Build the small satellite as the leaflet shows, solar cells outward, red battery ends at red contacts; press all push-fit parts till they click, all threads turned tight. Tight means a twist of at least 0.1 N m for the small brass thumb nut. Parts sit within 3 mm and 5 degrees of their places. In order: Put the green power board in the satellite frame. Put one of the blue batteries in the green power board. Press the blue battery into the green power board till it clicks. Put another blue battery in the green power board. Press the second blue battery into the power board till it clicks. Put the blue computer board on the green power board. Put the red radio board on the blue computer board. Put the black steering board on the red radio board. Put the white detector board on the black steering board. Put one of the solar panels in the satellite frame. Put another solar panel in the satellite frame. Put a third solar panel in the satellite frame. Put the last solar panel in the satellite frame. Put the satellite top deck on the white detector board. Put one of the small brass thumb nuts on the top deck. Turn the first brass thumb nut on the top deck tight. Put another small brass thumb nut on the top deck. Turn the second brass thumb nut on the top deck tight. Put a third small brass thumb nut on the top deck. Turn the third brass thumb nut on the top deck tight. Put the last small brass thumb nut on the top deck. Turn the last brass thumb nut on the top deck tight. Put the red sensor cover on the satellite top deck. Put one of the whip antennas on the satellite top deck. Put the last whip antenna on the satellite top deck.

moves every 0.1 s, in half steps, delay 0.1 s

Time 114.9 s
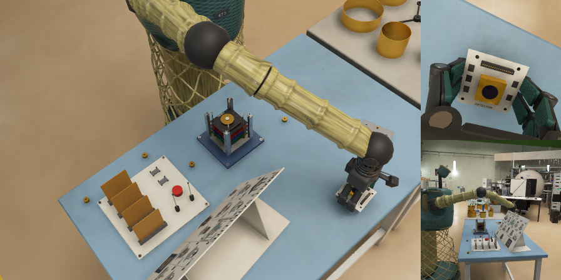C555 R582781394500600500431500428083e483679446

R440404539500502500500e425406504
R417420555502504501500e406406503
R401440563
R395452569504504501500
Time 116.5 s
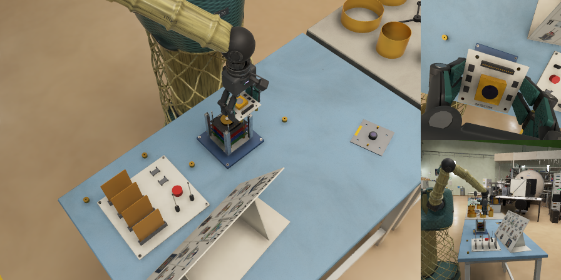C555 R501741446501600500424501435083e401625469

R461544525
R486542510
R498526503
hold
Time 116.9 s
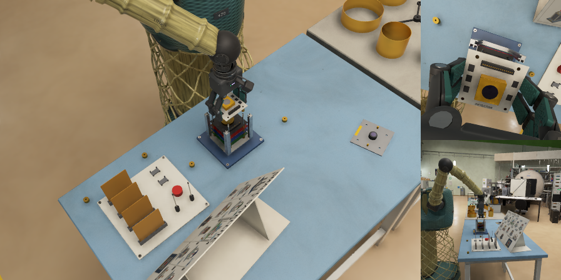C555 R494750451499600501424500435083e396626470

R499500502
hold
hold
hold
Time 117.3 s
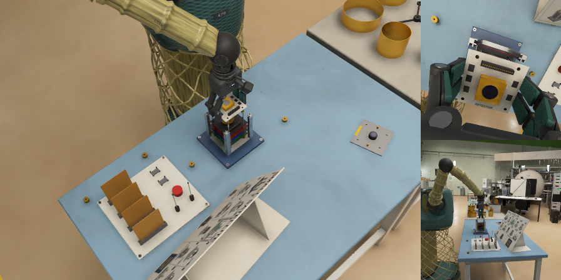C555 R494750451499600501424500436083e396626470

hold
R503498499
hold
hold
hold
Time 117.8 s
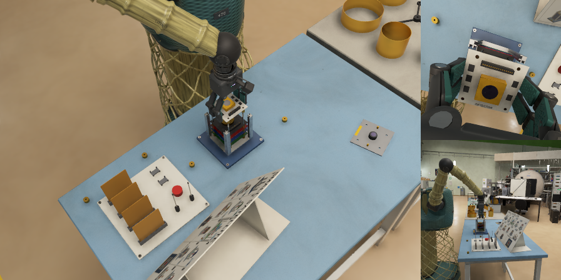C555 R494750451499600501424500436083e396626470

hold
R500500500
R500502500501502498500
R499506502
R499508502
R502510501
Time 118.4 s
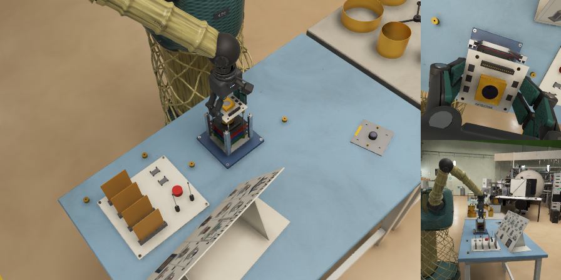C555 R494750451500600501423501436083e396626470

R502510501
R502510501
R500510500e504506491
R500512500e504506491
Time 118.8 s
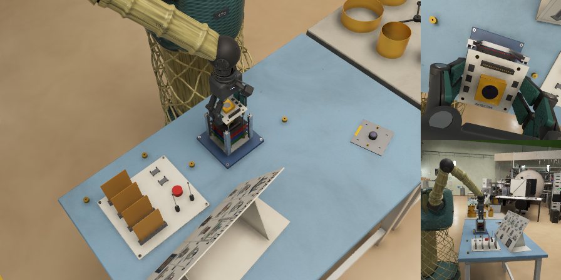C555 R494753451500600501423501436083e397627468

R500508500e503504495
R502502501e503502499
Re502500501
hold
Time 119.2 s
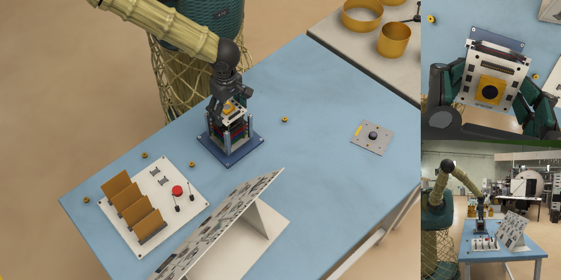C555 R494755451500600501423501436083e397627468

hold
R500518500
R500536500
R502544501e522512481
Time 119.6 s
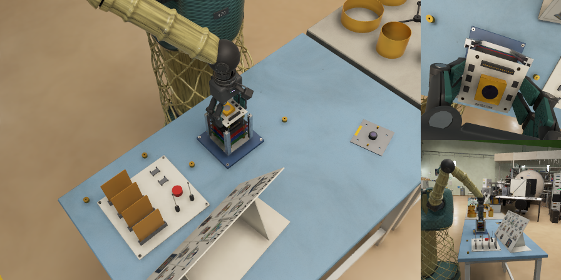C555 R494757451500600501423501436083e398628467

R502538501e521512483
R500530500e518508488
R500522500499500502500e514506490
R502516501e510506492
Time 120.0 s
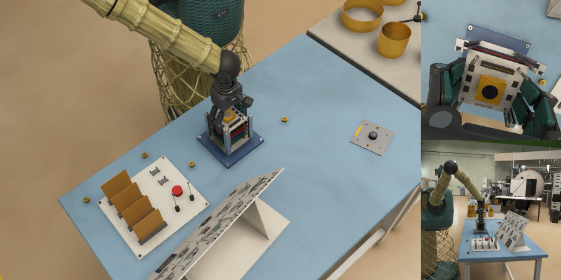C555 R494765451500600501423500436083e403630464

R502520501e511508491
R501522498e508508491
R500520500e507506493
R500510500
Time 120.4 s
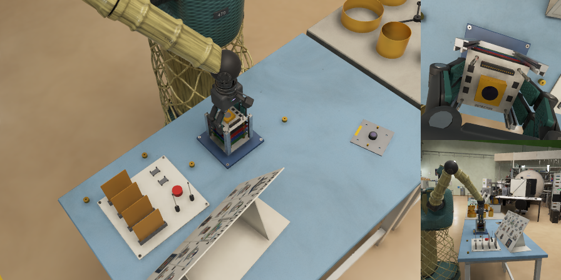C555 R494765451499600500423500436083e404630464

R500500500
R502498501
hold
hold
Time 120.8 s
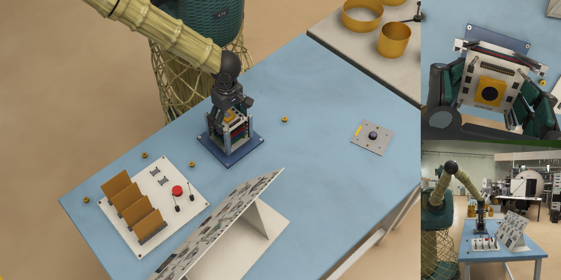C555 R494765451499600501423500436083e404630464

R502498501503500499510
hold
R500500500
hold
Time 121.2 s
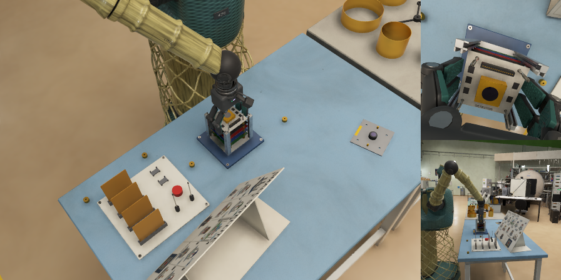C555 R494765451500600501423501436093e403630464

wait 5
R499500502
hold
hold
hold
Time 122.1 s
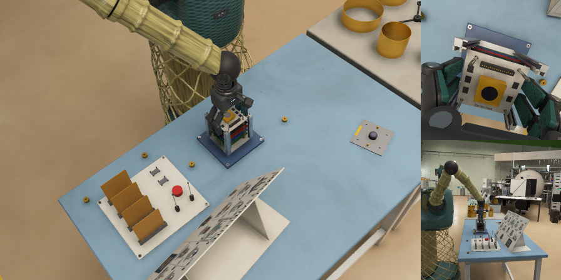C555 R494765451500600502423501436093e403630463

R502478501
R502454501
R499426502e463482530
R494414498499502502460e452482535
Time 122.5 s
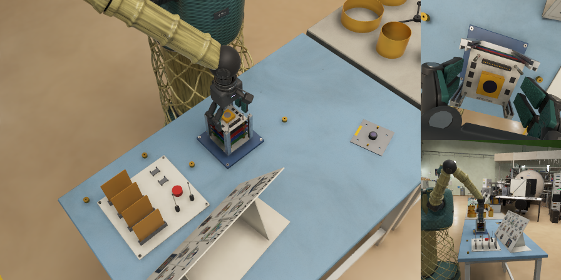C555 R494759451500600502423501436093e401628466

R474416485500514500460e440484539
R448434469500528500460e430488542
R422468454500540500460e428498538
R406498446499550502464e433506531
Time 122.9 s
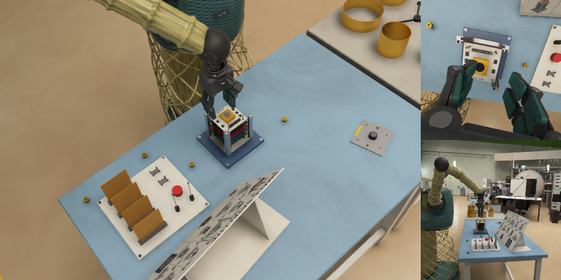C555 R486743447500600501415501448052e388625474

R398514440499556502500e436508529
R394516439499558502500e443506531
R392516438499558502500e448506530
R392516438499558502500e456504528
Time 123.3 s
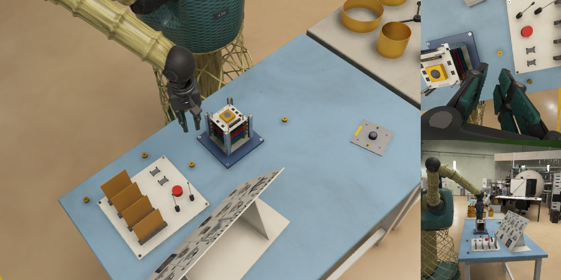C555 R464745434501600501401501486021e373627481

R392516438501558503500e463504526
R390516437499558504500e469504525
R390516437498558503500e475502522
R393516437498558503500e480500518
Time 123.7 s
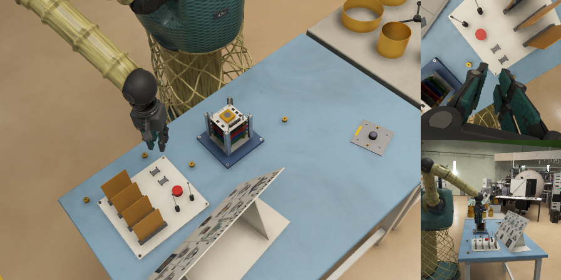C555 R441749420500600501404500529021e363629486

R393516437498558503500e492496512
R396516439499556502500e503490509
R410514448499548502500e507492505
R428514460498538503500e504500498
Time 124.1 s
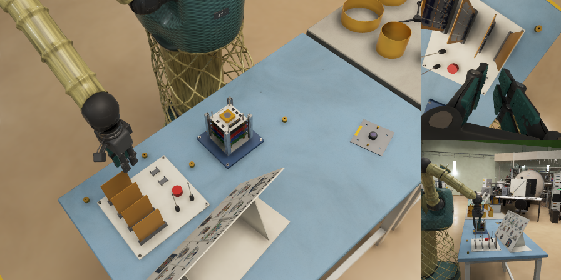C555 R418752407501600501424500565021e359629489

R454522476498526503500
R476528486499514502500
R492520494
hold
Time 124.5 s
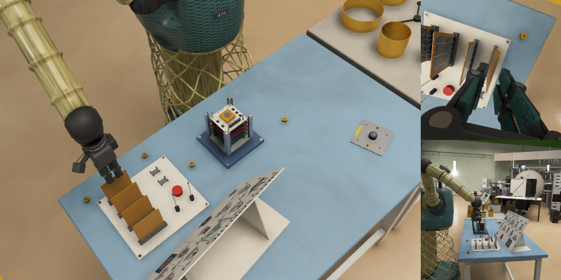C555 R410757402500600501436499576021e360631488

hold
hold
hold
hold
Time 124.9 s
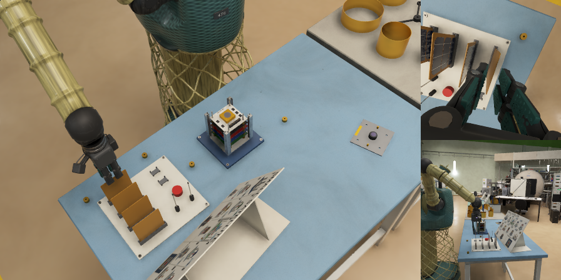C555 R410757402500600500436500576021e360631487

R499512502
R498524503
R498528503
R499524502
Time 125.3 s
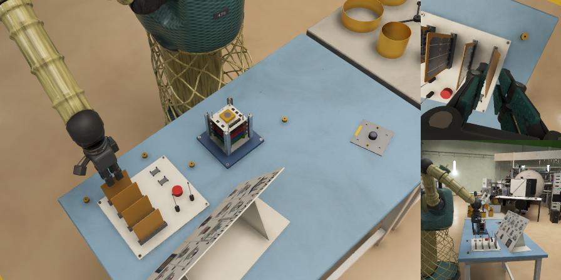C555 R409761402500600500436500576021e360631486

R499514502e496508492
hold
hold
R502498501500500500478
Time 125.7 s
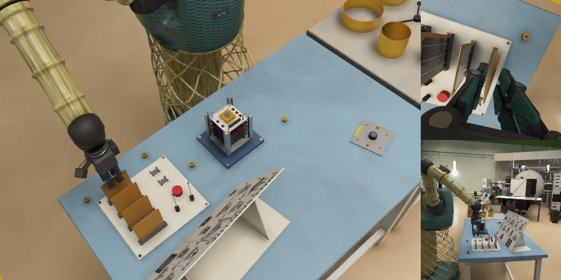C555 R409764402500600500435500576021e360632484

hold
hold
hold
hold
hold
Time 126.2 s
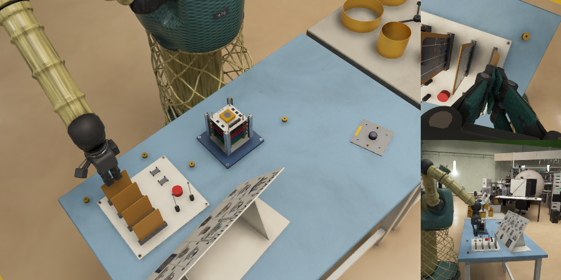C555 R409763402500600500436500576001e360633484

R502478501
R502458501
R502450501e513472523
R501456503e527466521
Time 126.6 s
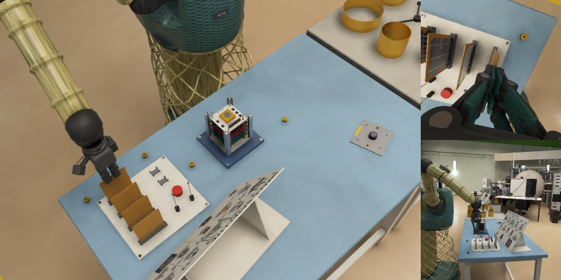C555 R409758402500600500435500576001e360631487

R502474501e523476513
hold
R500500500
hold
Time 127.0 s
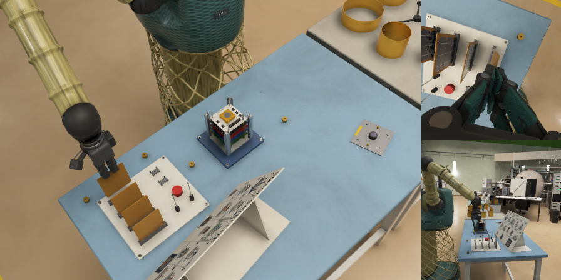C555 R409754403500600501436499576001e364626490

B499500500
B490500500
B477500500
B469500502
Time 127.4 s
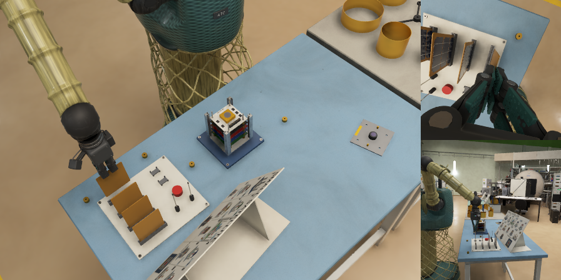C555 R407754405499600501436499577001e363626491

B471500503
B483500503
hold
hold
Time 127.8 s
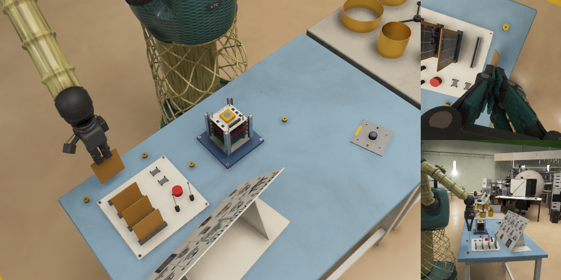C555 R404753413500600500435500576001e358626500

hold
hold
hold
hold
